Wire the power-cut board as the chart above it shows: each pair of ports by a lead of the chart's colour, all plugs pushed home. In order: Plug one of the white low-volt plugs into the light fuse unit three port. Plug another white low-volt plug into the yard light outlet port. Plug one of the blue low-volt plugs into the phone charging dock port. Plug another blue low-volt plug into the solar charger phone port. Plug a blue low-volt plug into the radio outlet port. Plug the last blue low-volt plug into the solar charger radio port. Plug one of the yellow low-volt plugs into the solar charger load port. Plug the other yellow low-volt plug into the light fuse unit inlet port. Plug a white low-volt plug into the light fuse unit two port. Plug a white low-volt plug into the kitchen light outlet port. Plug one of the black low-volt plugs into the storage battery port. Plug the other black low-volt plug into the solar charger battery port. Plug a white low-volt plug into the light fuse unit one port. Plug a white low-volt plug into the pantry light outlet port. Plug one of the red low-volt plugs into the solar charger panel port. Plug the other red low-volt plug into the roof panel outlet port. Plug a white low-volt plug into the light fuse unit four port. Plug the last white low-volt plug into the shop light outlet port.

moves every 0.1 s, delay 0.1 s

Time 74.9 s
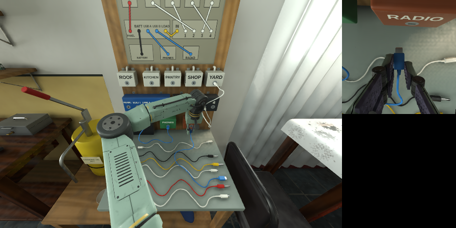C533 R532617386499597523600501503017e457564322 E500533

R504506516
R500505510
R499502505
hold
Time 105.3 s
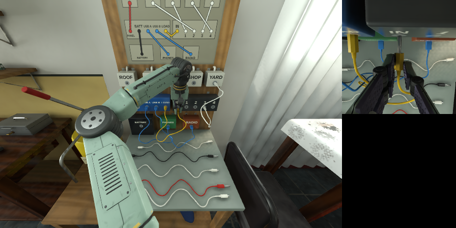C533 R511583391499597524600500501015e451552314 E500533

R500501506
R500500506
R500500506
R500501506
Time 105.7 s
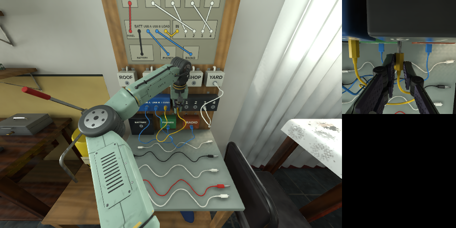C533 R510583393500597524600500501015e453553316 E500533

R500501506
R500501506501500500500
R500502506502500500500
R500502508
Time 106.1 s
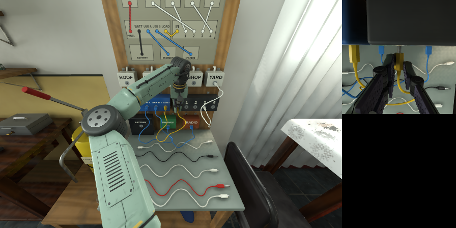C533 R510583395499597524600500502015e454553317 E500533

R500501509
R500501510e504497502
R500501509
R500501509
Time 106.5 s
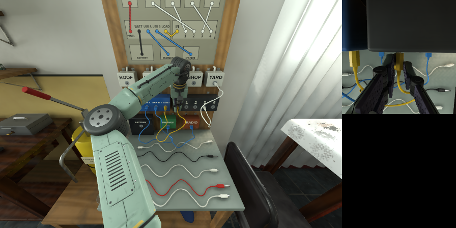C533 R510583397499597524600500502015e455553317 E500533

R500501508
hold
hold
R500502503
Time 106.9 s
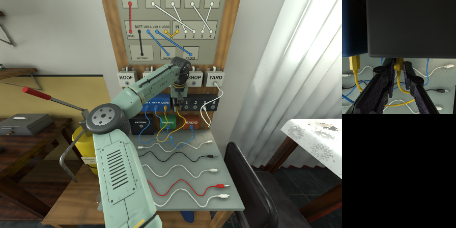C533 R510584398499597524600500502015e456553318 E500533

R500502500502500500510
R500501500501500500509
R500501500
hold
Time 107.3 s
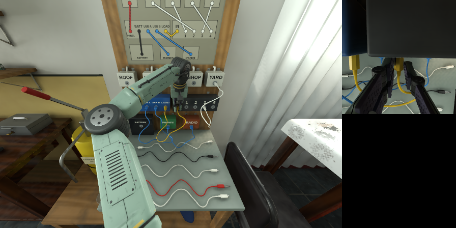C533 R510584398499597525600500502020e455553317 E500533

R500499499
R500493496
R501485492
R502473485500501500500
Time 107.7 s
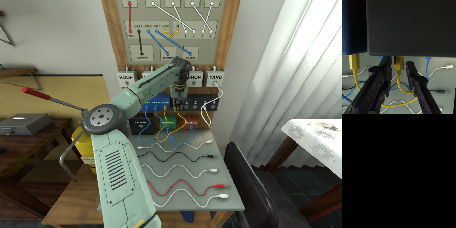C533 R510583397499597525600500502024e455552317 E500533

R504465479500503500500e499481490
R506458474500511501500e499479488
R509457471499519502500e502481490
R513460471498523503500e505484493
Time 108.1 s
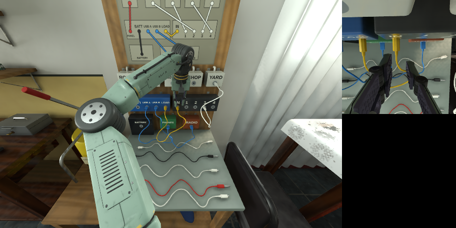C533 R512569389501597526600501494024e454545313 E500533

R517467474498524503500e508487497
R522480481499521503500
R526494490499518502500
R530511500499520502500
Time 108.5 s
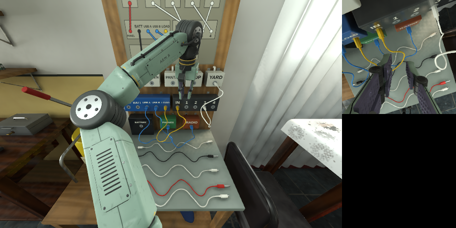C533 R519554378505597523592505462024e457540312 E500533

R535525506500524503500
R537534510501526503500e516517518
R538537510501527503500e516518517
R540538504501529503500e517520518
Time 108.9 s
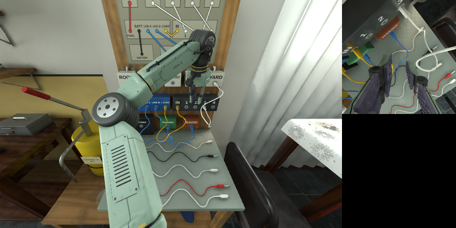C533 R534563380508597521574508433024e464545318 E500533

R542536496502529503500e516520516
R538534490503528502500e512520513
R534536488502526502500e509521511
R527545494502520502500e505525510
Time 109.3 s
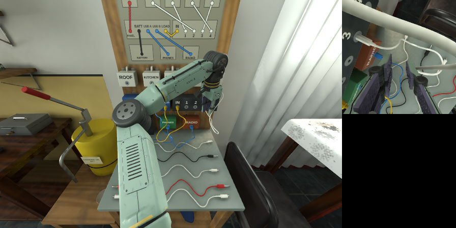C533 R551579379512597519539513409024e471553325 E500533

R519553501501513501500e502528509
R513557508500506500500e501530508
R509556512e502529507
R506554512e500529505
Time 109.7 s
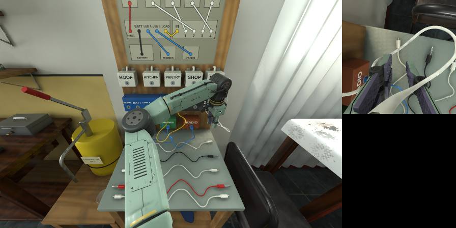C533 R560601379514598517518515403024e473565329 E500533

R505552511e501526504
R503541508
R501524505
R500511502
